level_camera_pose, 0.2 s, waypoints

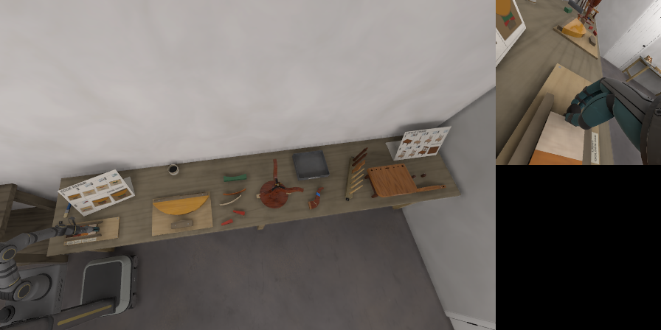R -1083 1708 219, 2 98 19, 99 0 -12, 17, tips 14 24 104, 18 53 105, 3 53 106. Base. Camera 2521, 1 92 39, 100 -1 0
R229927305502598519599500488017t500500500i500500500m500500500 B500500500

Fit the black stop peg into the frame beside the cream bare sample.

R229926305503598519599499489001t500504499i500498499m500496499
